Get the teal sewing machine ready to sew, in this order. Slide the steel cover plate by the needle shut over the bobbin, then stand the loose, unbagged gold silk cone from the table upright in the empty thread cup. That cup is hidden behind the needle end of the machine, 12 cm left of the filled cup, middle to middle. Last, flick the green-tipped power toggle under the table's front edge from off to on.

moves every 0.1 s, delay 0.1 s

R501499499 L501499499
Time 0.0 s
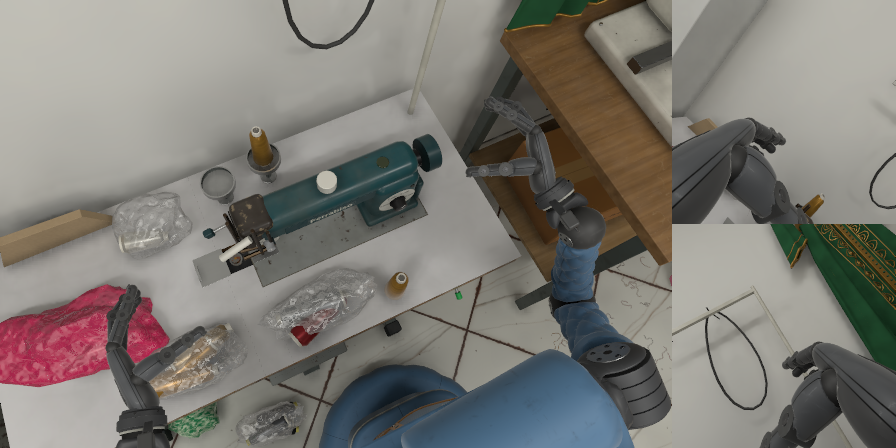C570 R564679354406511532525457587096t517487622i529606624m506607625r482607621e629756298 L437683281546517587587507452096t517513622i529394624m506393625r482393621e445753208

hold
R501500499e500499495 L500500499e505500499
Re501497489 Le510499497
R500499499e501495485 Le515497495
Re502493482 Le517496493
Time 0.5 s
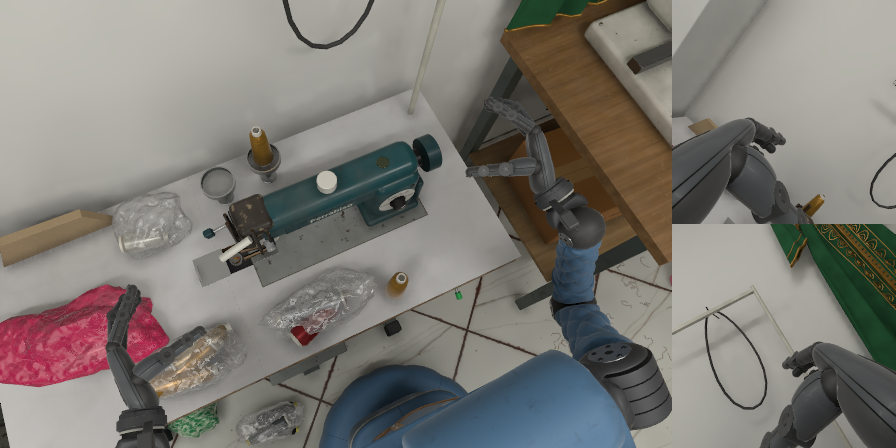C570 R564679355406511532525457587096t517487622i529606624m506607625r482607621e629755296 L437684281546517587587507452096t517513622i529394624m506393625r482393621e447753207

Re503491479 Le520494492
Re503489478 Le522493492
Re503488477 Le522491492
Re504487478 Le522490491
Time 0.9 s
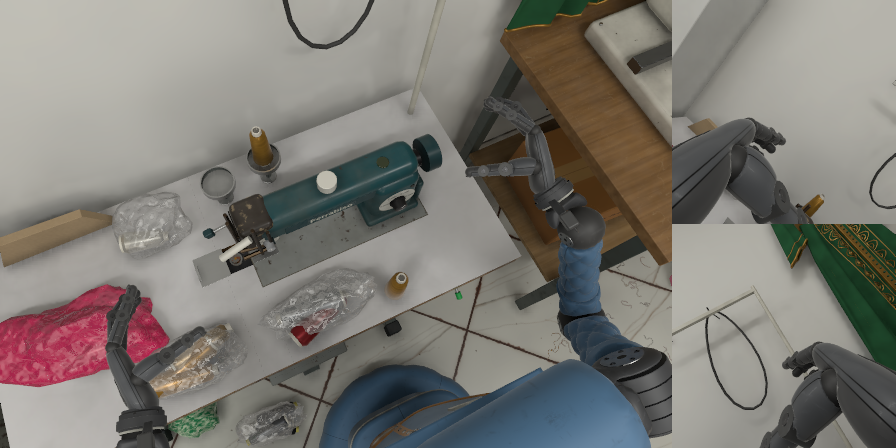C570 R564679354406511532525457587096t517487622i529606624m506607625r482607621e631751287 L437684281547517587587508452096t517513622i529394624m506393625r482393621e455750203

Re504486480 Le521489491
R501499499e504486482 Le519489492
Re503487485 L501499499e516490493
Re503489488 L501498499e513491495
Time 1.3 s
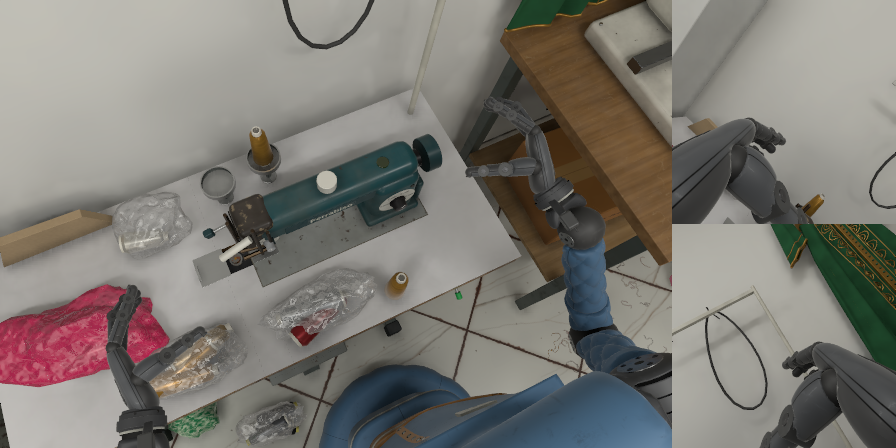C570 R564679354406511532525457587096t517487622i529606624m506607625r482607621e633744276 L437684281547517587587508452096t517513622i529394624m506393625r482393621e466745198

Re502491492 Le509492496
R501498499
Re500497498 Le503497500
hold
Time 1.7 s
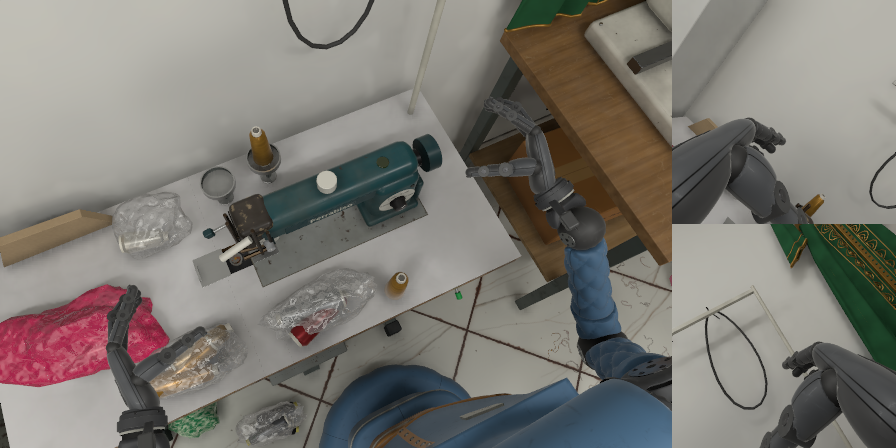C570 R564679354406511532525457587096t517487622i529606624m506607625r482607621e634741273 L437684281546517587587507452096t517513622i529394624m506393625r482393621e469743197

hold
hold
hold
hold
hold
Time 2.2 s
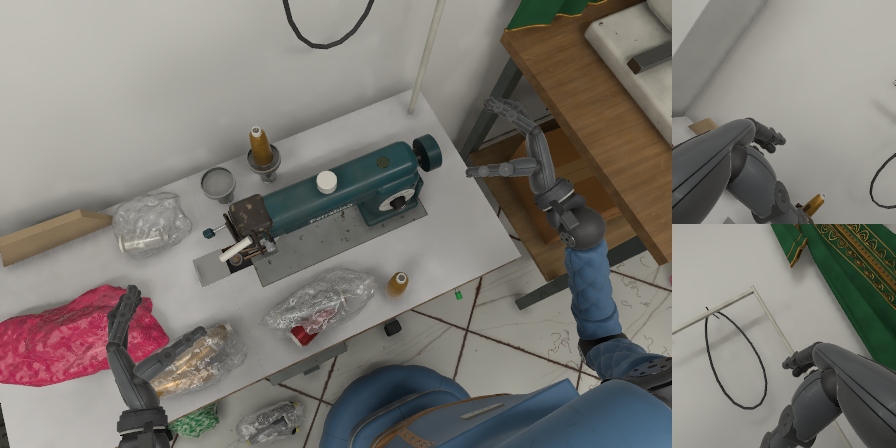C570 R564679354406511532525457587096t517487622i529606624m506607625r482607621e634741273 L437684281546517587587507452096t517513622i529394624m506393625r482393621e469743197

Lr501513502
Lr504545493
Lr505561469
Lr503549451
Lr501524454
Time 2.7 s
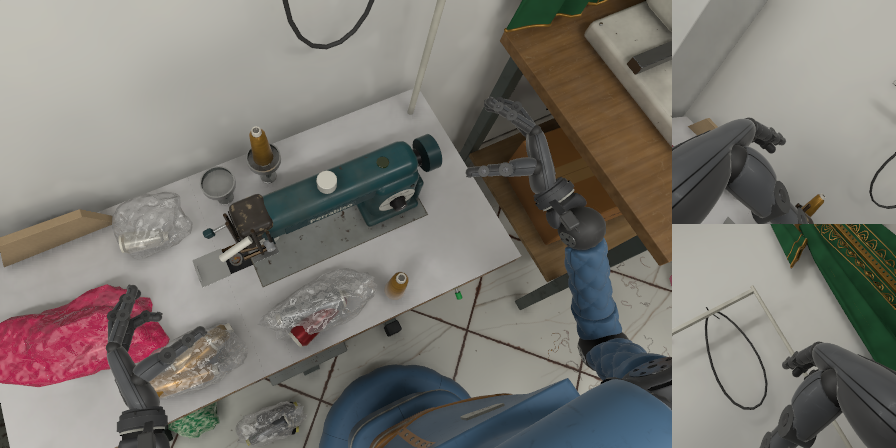C570 R564679354406511532525457587096t517487622i529606624m506607625r482607621e634741273 L437684281546517587587507452096t517513622i529394624m506393625r487448604e469743197

hold
Lr500501491
Lt500499500i500501500m500501500r500500497
L499504502498499502500t500495501i500504501m500505500
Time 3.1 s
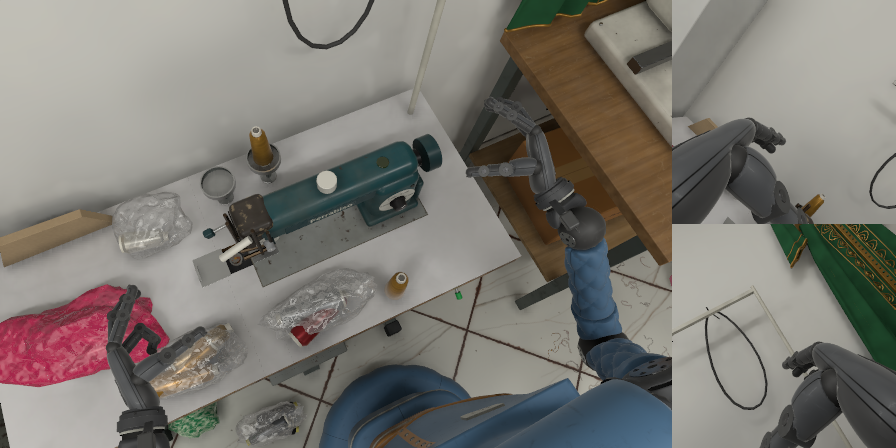C570 R564679354406511532525457587096t517487622i529606624m506607625r482607621e634741273 L437684281546517587587507452096t517513622i529394624m506393625r487460568e469743197

L497511507496498503500t500494502i500504501
L496515510495498504500t500492502i499507501m500505500
L496517511494498504500t500495501i499506500m500505500
L496518511494498504500i500505500m500505500
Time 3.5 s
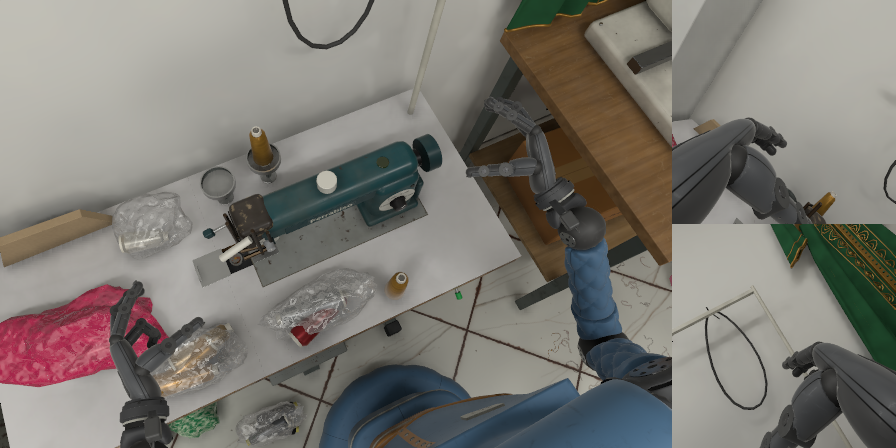C570 R564679354406511532525457587096t517487622i529606624m506607625r482607621e634741273 L435689284543524587588509453089t517505624i528401625m506399625r487460567e469743197

L496518511495498504500t500497500i500504500m500505500
L496518510495497504500t500496500i499505500m500505500
L497519510495497504500t500495500i500505500m500505500
L497518510495498504500t500492500i500505500m500505500
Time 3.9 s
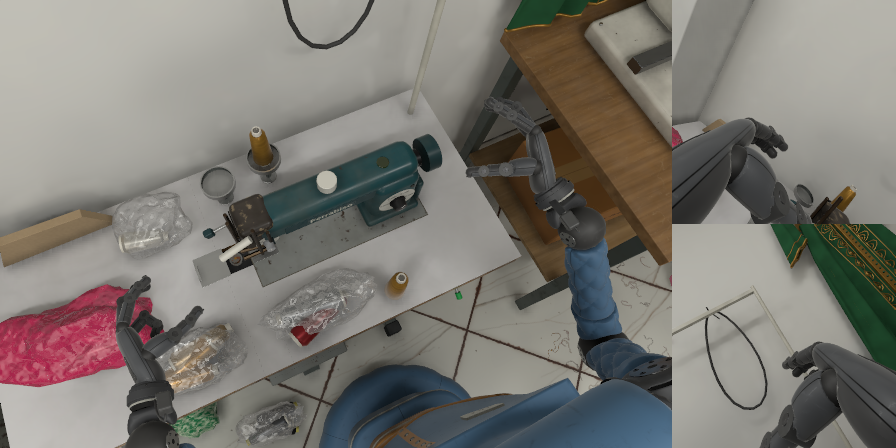C570 R564679354406511532525457587096t517487622i529606624m506607625r482607621e634741273 L433699290538535586589511456077t517500624i528408625m506406625r487460567e471743197

L497518510495498504500t500496500i500505500m500505500
L497518510494497504500t500497500i500505500m500505500
L498519511494497504500t500496500i500505500m500506500
L498518510494498504500t500491500i500505500m500505500
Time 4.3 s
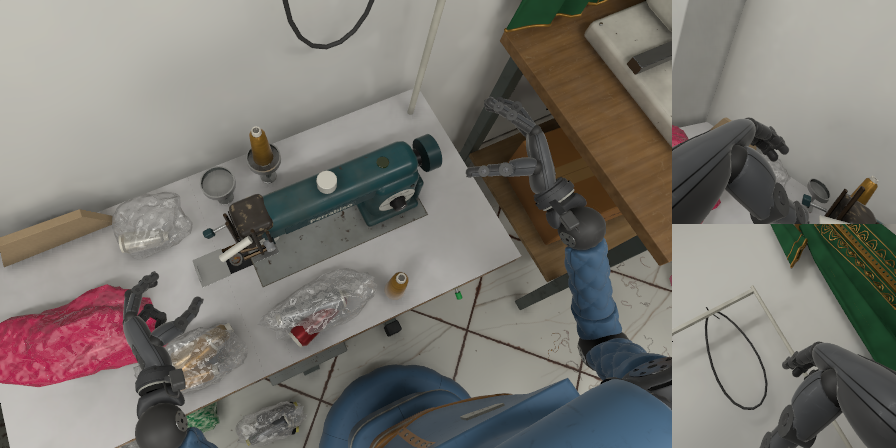C570 R564679354406511532525457587096t517487622i529606624m506607625r482607621e634741273 L431708295532544584590512459066t517495624i527414625m506412625r487460567e473744198

L497518510494498504500t500491500i500505500m500506500
L497518510494497505500t500491500i500505500m500505500
L497519510494497505500t500497500i500505500m500506500
L498519510494497504500t500498500i500505500m500505500
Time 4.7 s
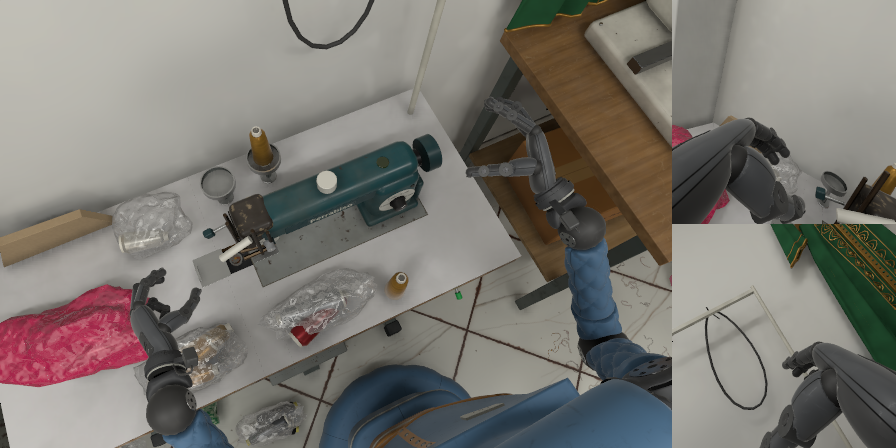C570 R564679354406511532525457587096t517487622i529606624m506607625r482607621e634741273 L430717300526554580591515461050t517486624i527420625m506419625r487460567e474744200

L497519510494497504500t499497500i500505500m500506500
L497518510494498505500t499491500i500505500m500505500e500499504
L497518509494498505500t500495500i499506500m500506500e498499503
L496518509494497504500t500495499m500505500e500500505
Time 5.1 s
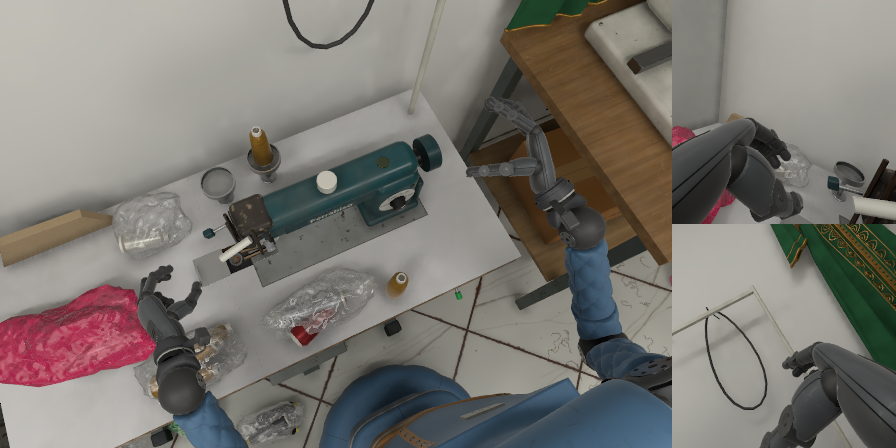C570 R564679354406511532525457587096t517487622i529606624m506607625r482607621e634741273 L428726304520562576591517462039t516481624i526425625m506425625r487460567e475744201

L496519510494497504500t500495499i499506500m500506500
L496519510495498504500i500505500m500505500e498499506
L496519509495498504500t500496500i499506500m500506500e496499504
R500498499 L495518509495498504500t500492500i500505500m500505500
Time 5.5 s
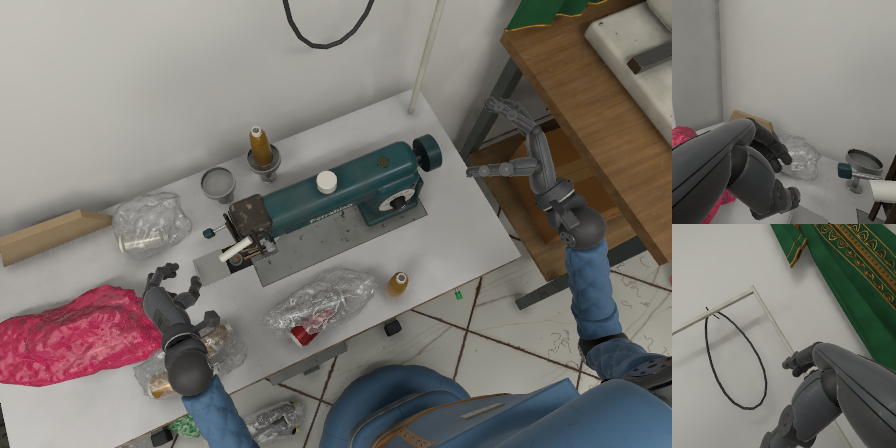C570 R564679354406511532525457587096t517487622i529606624m506607625r482607621e634741273 L426736309513570571591520464026t517475623i525433625m506432625r487460567e474744204

L495519509495498504500t500491500i500505500m500506500
L496519509495498504500t500490500i500505500m500505500e499498508
L496519509495498504500t500497500i500505500m500505500e492496504
L495519508495498504500t500497500i499505500m500505500e493497505
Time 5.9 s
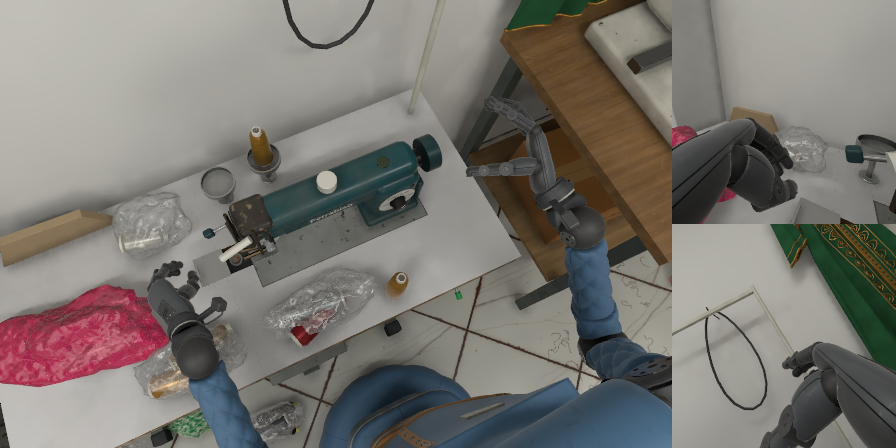C570 R564679355406511532525457587096t517487622i529606624m506607625r482607621e633741273 L424744313507575566591522465011t517466623i525438625m506438625r487460567e474744206

L495520507495498503500t500497500i499506500m500505500e499499508
L497520506495498503500i499506500m500505500e503500509
L498520504496498503500t500496500i499506500m500505500e505500507
L499513502497498502500t500496500i500505500m500505500
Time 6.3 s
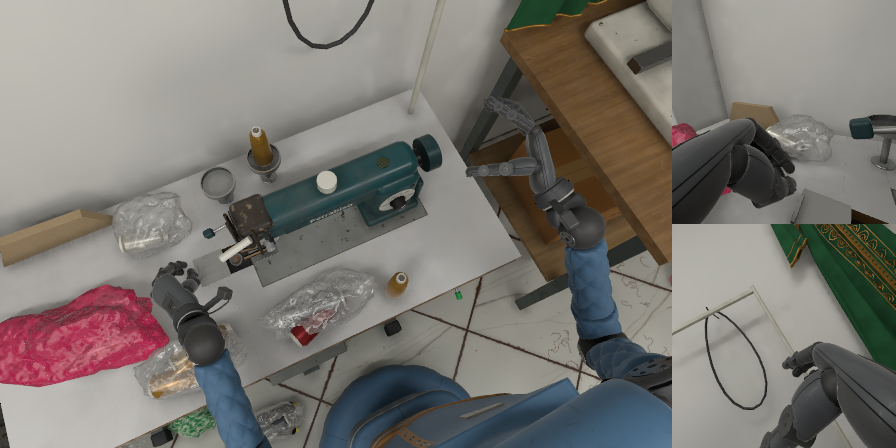C570 R564679355406511532525457587096t517487622i529606624m506607625r482607621e633741273 L422754316501580560591524466002t517463623i524445625m506444625r487460567e473743208

L500504500499499501500t500496500
Lt500498500i500502499m500501499
Lt501490496i499507497m500505497r500500498
Lt503479491i499512495m500511495r500500497
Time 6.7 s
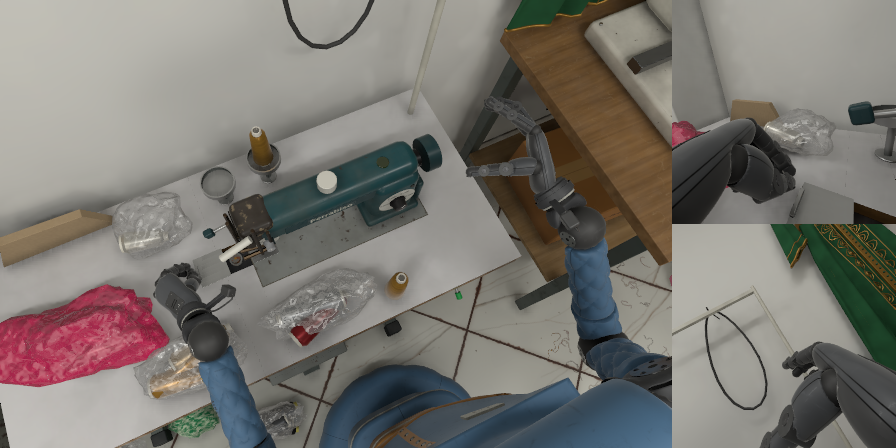C570 R564679355406511532525457587096t517487622i529606624m506607625r482607621e633741273 L422756316499581559591525466000t517460624i524448625m506448624r487460567e474743209

Lt503479491m500510495r500500497
Lt502489496i499507497m500505498r500500497
L500497498t501498499i500502499m500499500r500500497
Lt501500500i500501500m500498501r500500497
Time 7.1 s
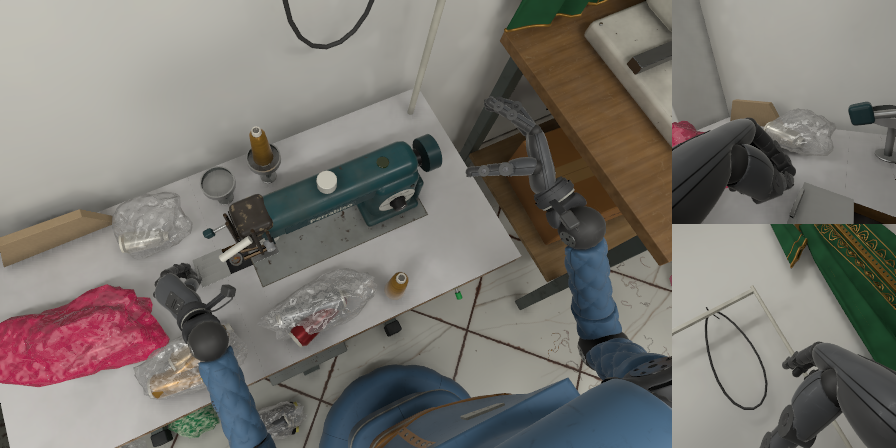C570 R564679355406511532525457587096t517487622i529606624m506607625r482607621e633741273 L422756316500581559591525466000t516458623i524449625m506451623r487460563e474743209

Lt500500499r500500497
Li500502499r500499498
hold
L500501499r500499500
L500510499m500501500e496499497
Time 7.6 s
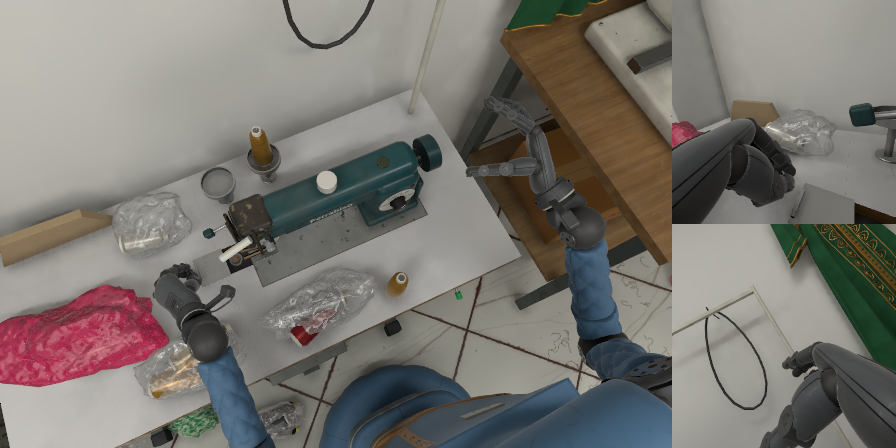C570 R564679355406511532525457587096t517487622i529606624m506607625r482607621e633741273 L421756316499581559591525466000t516460622i524448624m506450624r487459560e474743209

L501516500r500500501e496500496
L505513502e499500499
L511508504t501497500e501500501
L515502506e500500502
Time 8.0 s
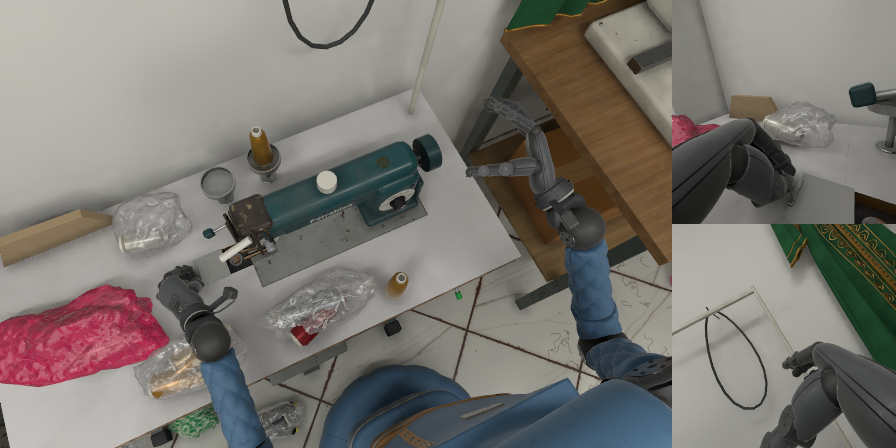C570 R564679355406511532525457587096t517487622i529606624m506607625r482607621e633741273 L422761316499581559591525466000t516460622i524448624m506450624r487459561e473743208

L518501507t501490497i500506498m500504498r500500501e500500503
L519501508t503479491i499513495m500510494r500499500e503500505
L519500508t504470484i499518492m500515491r500499498e501499505
L518500507t504476487i499515493m500512493e499499504
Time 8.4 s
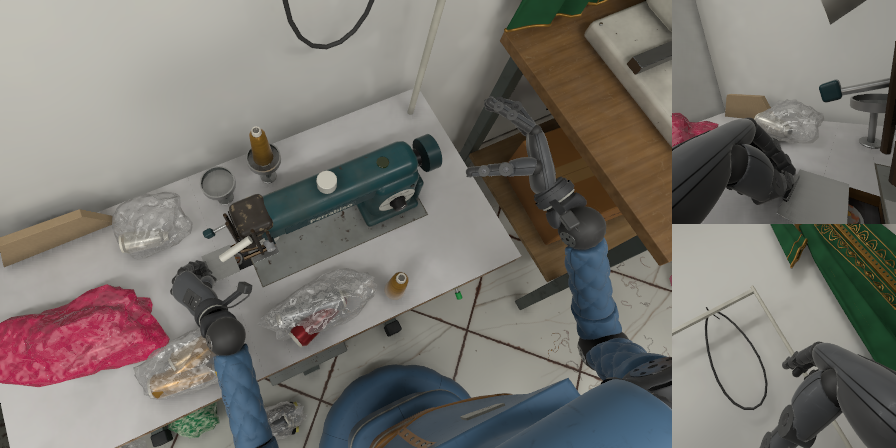C570 R564679355406511532525457587096t517487622i529606624m506607625r482607621e633741273 L430762320499581559591525467000t516456622i524448625m506451623r487458561e474743208

L516500507t502484492i499511495m500507496r500499497e501500505
L514499506t501493496i499506497m500503498e502500506
L512499505t500501499i500502499m500499500r500499498e501500505
L507499502t500504500i500501500m500498501r500499498e500499503
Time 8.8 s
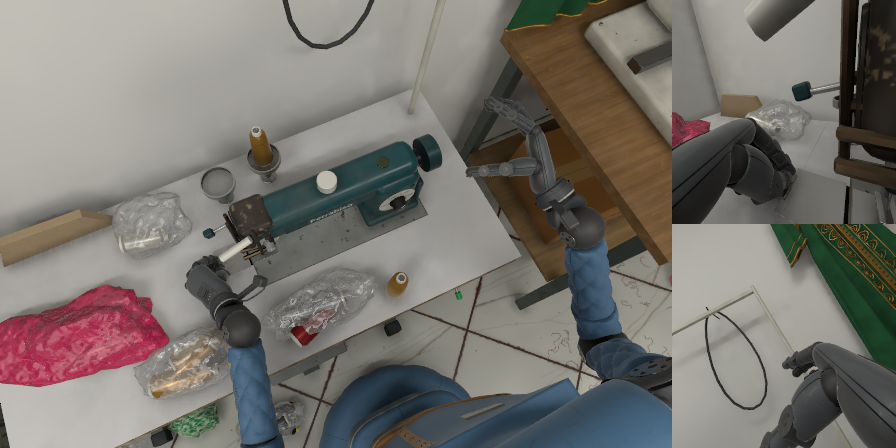C570 R564679355406511532525457587096t517487622i529606624m506607625r482607621e633741273 L436762322499581559591525467000t516455621i524448625m506451623r486457558e474743210

Li500501500m500498501r500501500
L502500500t501494498i499507498m500503499r500501502
Lt502481492i499514495m500510495
L500497497500501500500t504472486i498519492m500515491r500500501
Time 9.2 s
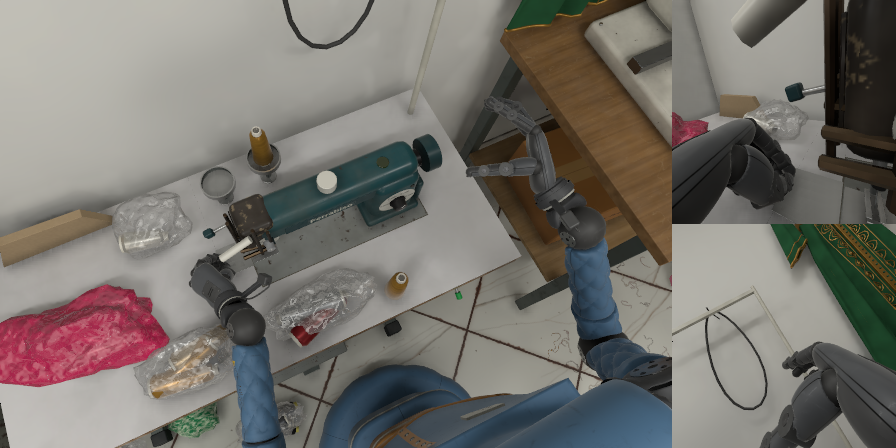C570 R564679354406511532525457587096t517487622i529606624m506607625r482607621e633741273 L437762323499581559591525467000t517458621i524448625m506449624r487458558e474743210

L498488489500503499500r500500499
L498477479499505498500t505476488i499516492m500512492
L499468470499507497500t503493497i500502498m500498498r500501502
L504465464499509496500t501521504i502480502m500478502r500502506
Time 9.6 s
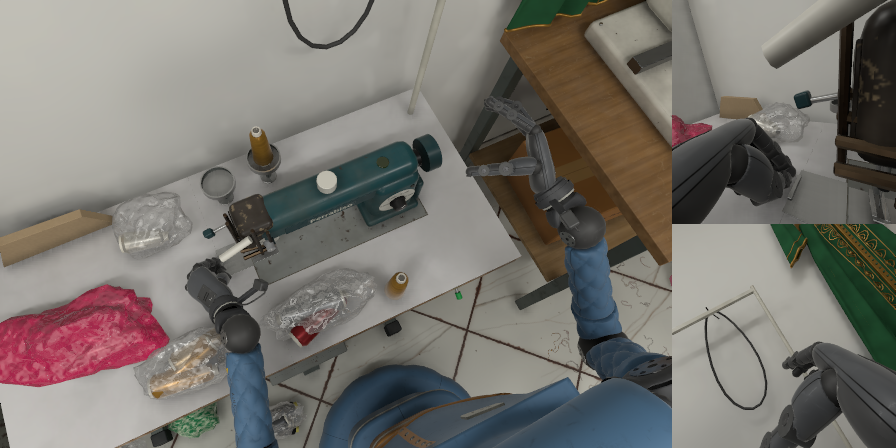C570 R564679355406511532525457587096t517487622i529606624m506607625r482607621e634741273 L437756317504581558589523462000t516454620i524449625m506451623r487458558e468742202

L511465463499510495500t499535503i503471500m500467502r500502508
L519466464498511495500t499535503i502476500m500472501r500500506e476488470
L528469468498512495500t500522500i502483498m500483499r500500504e479488475
L536473475498512495500t501509500i501492499m500494499e486490483
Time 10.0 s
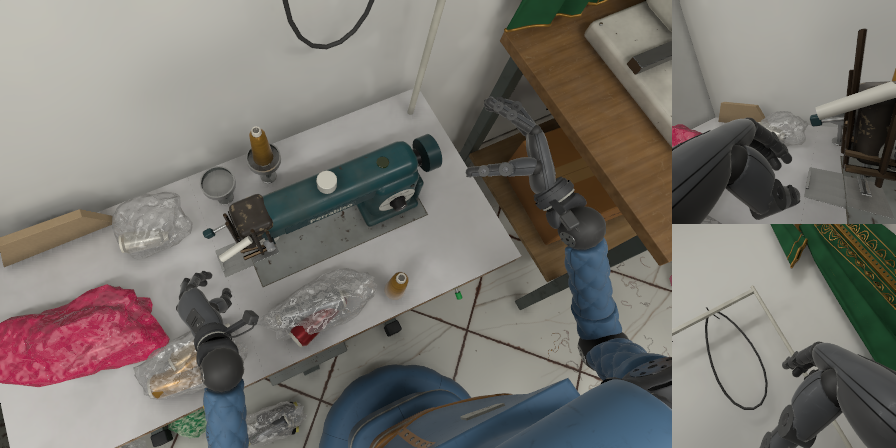C570 R564679354406511532525457587096t517487622i529606624m506607625r482607621e634741273 L442743303516582555585517450042t516482624i526424626m506422625r487460565e461739191

L544480485498512495500
L549485493498511495500
L552491501498510495500
L552494506499509495500
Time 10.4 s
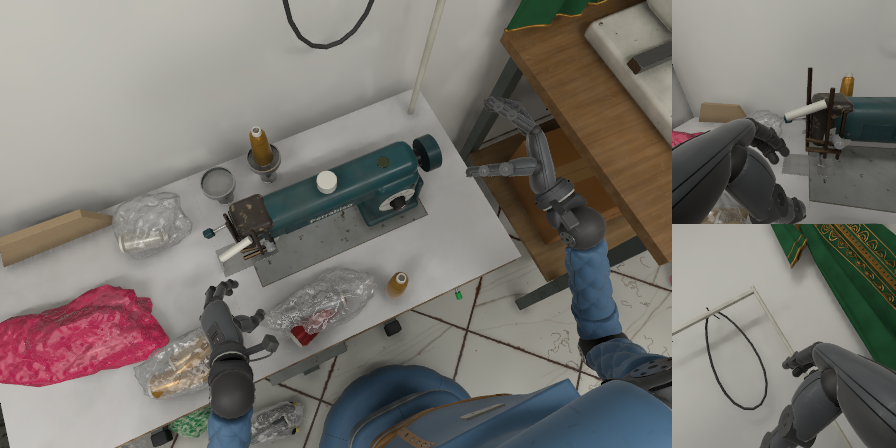C570 R564679354406511532525457587096t517487622i529606624m506607625r482607621e633741273 L460734296531582549576510436058t516491624i527417625m506416624r487460567e458737188

L552496509499508496500
L552497510499506497500
L552497510500505497500
L552497509500505497500
